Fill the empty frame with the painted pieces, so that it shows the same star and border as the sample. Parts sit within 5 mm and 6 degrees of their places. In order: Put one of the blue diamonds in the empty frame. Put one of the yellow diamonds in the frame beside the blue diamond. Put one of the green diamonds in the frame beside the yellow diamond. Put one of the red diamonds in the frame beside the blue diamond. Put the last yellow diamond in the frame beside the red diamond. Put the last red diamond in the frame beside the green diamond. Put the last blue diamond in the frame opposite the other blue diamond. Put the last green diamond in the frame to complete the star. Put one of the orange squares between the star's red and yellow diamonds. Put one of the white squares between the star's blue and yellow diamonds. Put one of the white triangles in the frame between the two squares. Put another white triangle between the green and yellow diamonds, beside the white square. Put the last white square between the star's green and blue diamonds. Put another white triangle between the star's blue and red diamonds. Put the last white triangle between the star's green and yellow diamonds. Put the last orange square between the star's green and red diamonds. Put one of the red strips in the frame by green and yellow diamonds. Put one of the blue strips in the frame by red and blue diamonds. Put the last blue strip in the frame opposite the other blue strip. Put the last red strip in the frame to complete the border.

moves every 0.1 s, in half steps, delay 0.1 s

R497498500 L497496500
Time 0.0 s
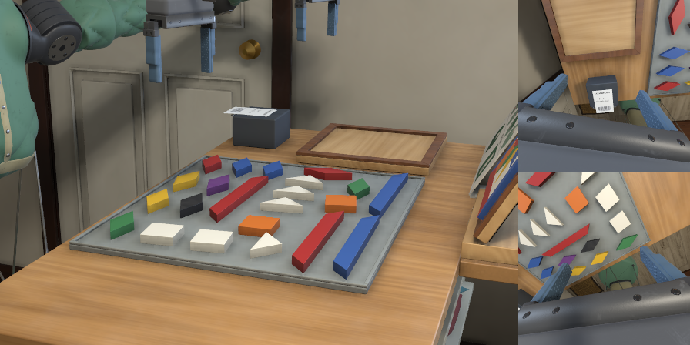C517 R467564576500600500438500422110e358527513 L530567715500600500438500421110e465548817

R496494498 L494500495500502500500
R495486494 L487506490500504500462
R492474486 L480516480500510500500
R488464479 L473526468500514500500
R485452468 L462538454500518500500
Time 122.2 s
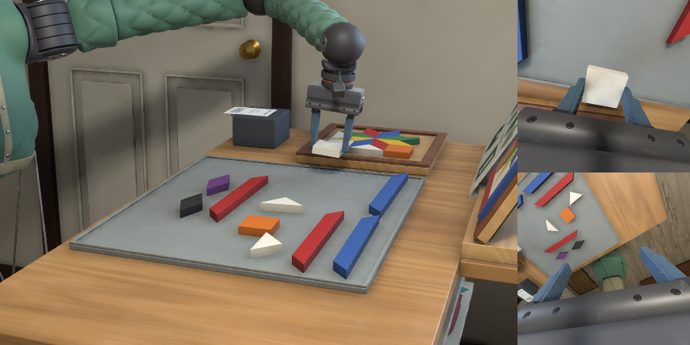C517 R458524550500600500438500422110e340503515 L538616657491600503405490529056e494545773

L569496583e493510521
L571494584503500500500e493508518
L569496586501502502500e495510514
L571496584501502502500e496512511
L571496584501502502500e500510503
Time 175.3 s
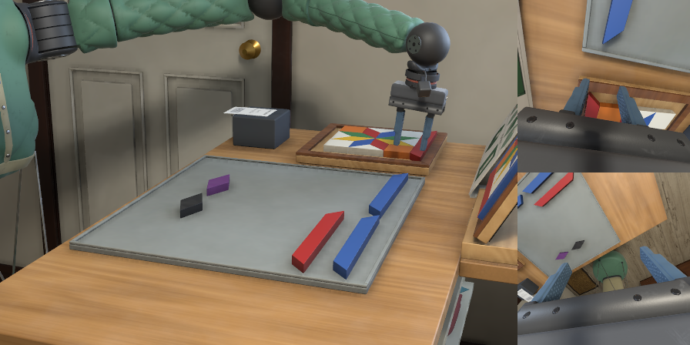C517 R458524550500600500438500422110e340502515 L575617654491600502407490534045e500543750

L459494408497500490500
L467494425498500491500
L472494438497502492500e508500448
L480496458498500494500e505498458
L486496475499500496500
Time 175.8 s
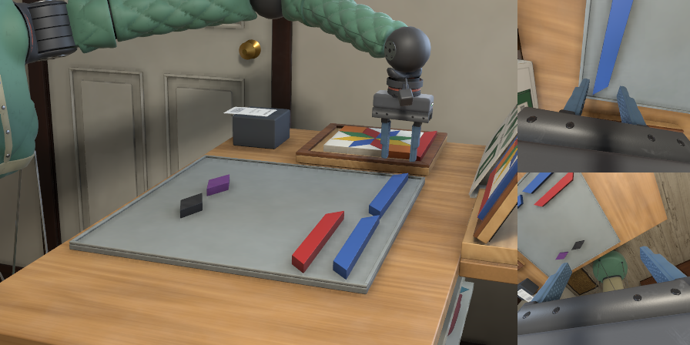C517 R458524550500600500438500422110e340502515 L567616634498600500406498535045e502541742

L491496489
hold
hold
L493502488
L488508471
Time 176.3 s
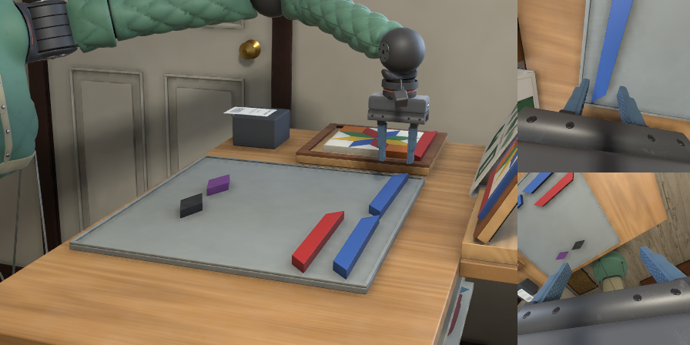C517 R458524550500600500438500422110e340502515 L566616631500600500406500535045e502541739

L479514450
L474516437e507516431
L476518446e507514434
L483518462498500501500e505516448
L492522483e503520468
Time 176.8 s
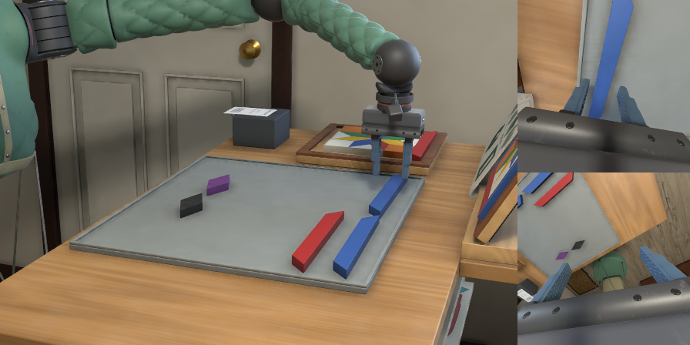C517 R458524549500600500438500422110e340502515 L561622618500600500407500535045e503542729

L495526496
L497520502
L498512501
L497504500
hold
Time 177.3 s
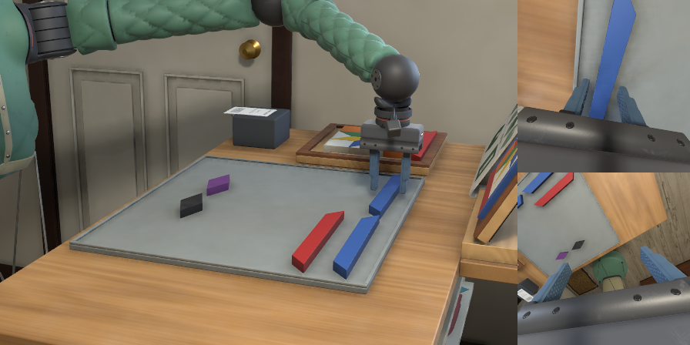C517 R458524550500600500438500422110e340502515 L561628616499600499406499535045e504545728

L497496500
L498496501500500500473
hold
hold
hold
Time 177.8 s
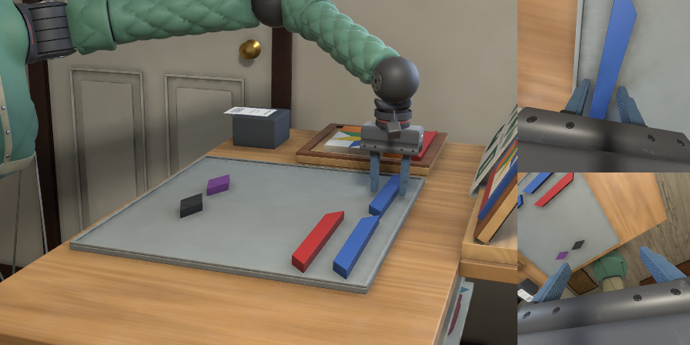C517 R458524550500600500438500422110e340502515 L561628616499600499406499535027e504545728

hold
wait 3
L497486500
L497472502
L497454510499494498500
L501444524499488498500e498484507
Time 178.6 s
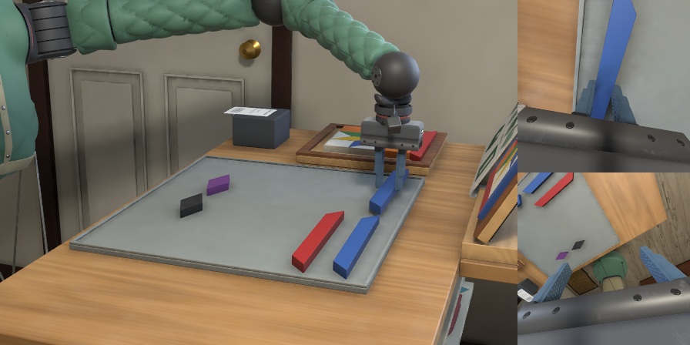C517 R458524550500600500438500422110e340502515 L561623617500600499406500534026e503543730

L506448556498480501500e496486534
L508458585497470502500e494496561
L511476605495464504500e492506575
L511486608495460504500e489510577
L512494610495458504500e486516579
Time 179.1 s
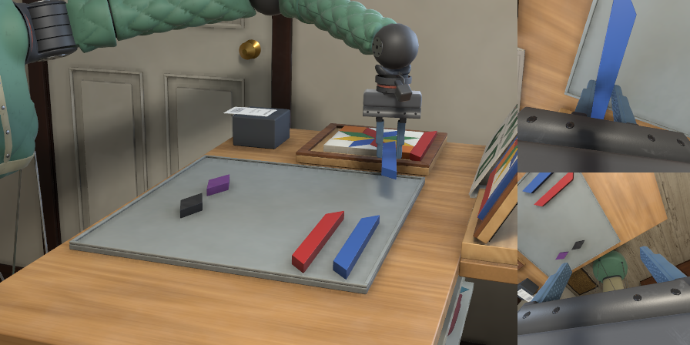C517 R458524550500600500438500422110e340502515 L564615640498600495400499506026e500540751

L512496610495458504500e483516576
L511494613496458505500e479516577
L510494611496460505500e480516569
L511496613496460505500e477520568
L513496614496458505500e473520569
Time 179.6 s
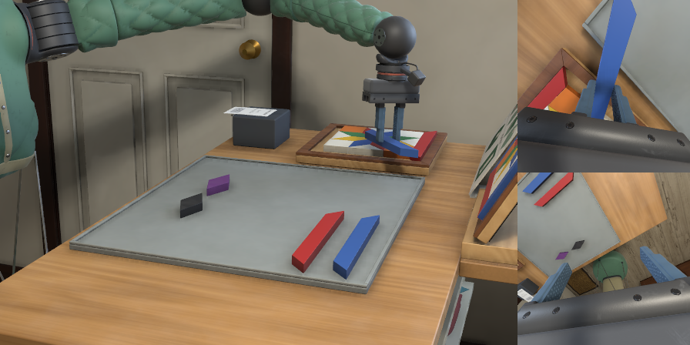C517 R457524550500600500438500422110e340502514 L567615666497600491404495472026e494543771

L513496614498458507500e472522565
L511496608498460507500e474522555
L512494607498460507500e474518551
L512494610496458508500e469522555
L512494610496458508500e471518548
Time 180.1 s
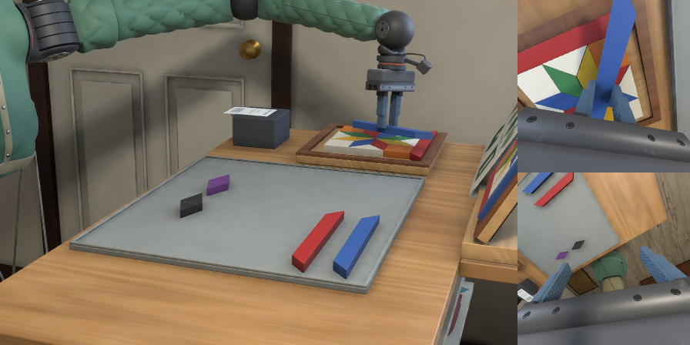C517 R458524550500600500438500422110e340503514 L571614700495599485425487435026e482550796

L511496613498460507500
L512498610498460507500
L510500601499460508500
L507504588497462510500
L507508568499466508500
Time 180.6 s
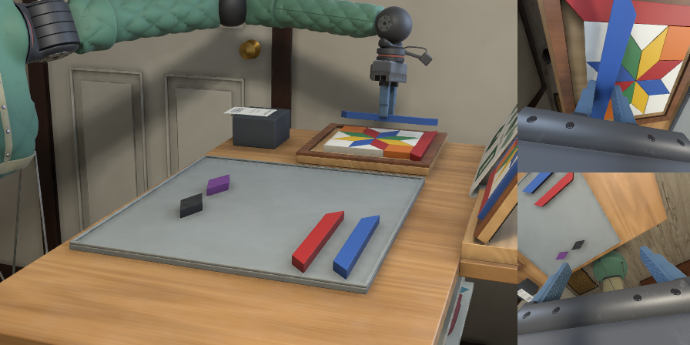C517 R458524550500600500438500422110e340503514 L574615728494598480455480413026e472556810

L503510543499476506500
L500510520500486503500
L498506507
L497500502500498500500
hold
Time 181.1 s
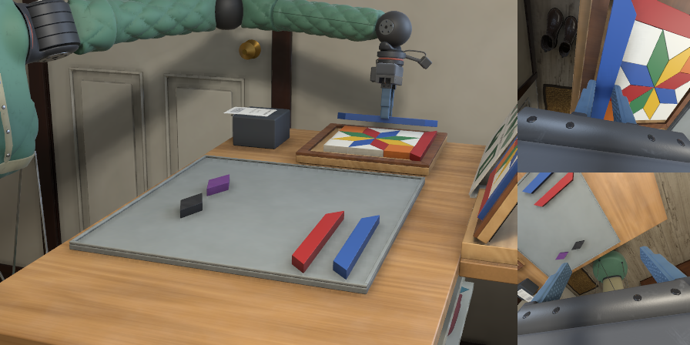C517 R458524550500600500438500422110e340503514 L575619734493598479468478408026e470558812

hold
L497504500
L498512501
L497512500
L496506498
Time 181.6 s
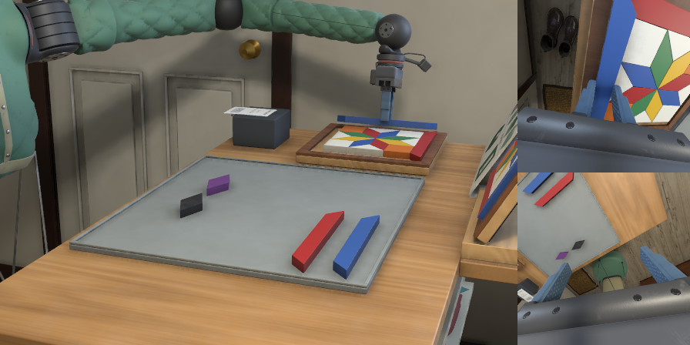C517 R458524550500600500438500422110e340503514 L575621734493598479468478408026e470558812

L496502498
L496502498
L495502496
L496502498
L497502500
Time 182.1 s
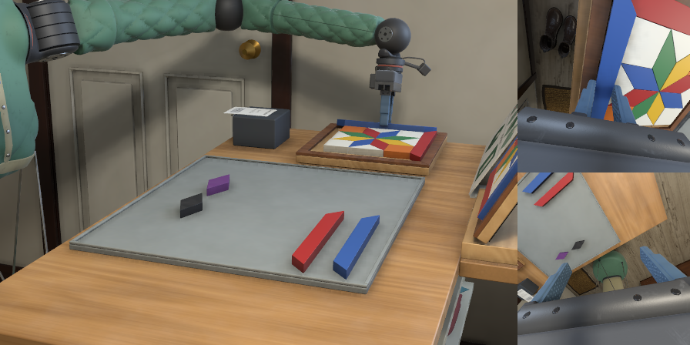C517 R458524550500600500438500422110e340503514 L575623733493598479468478408026e470558812

L497502500
L497502500
hold
hold
L498496501
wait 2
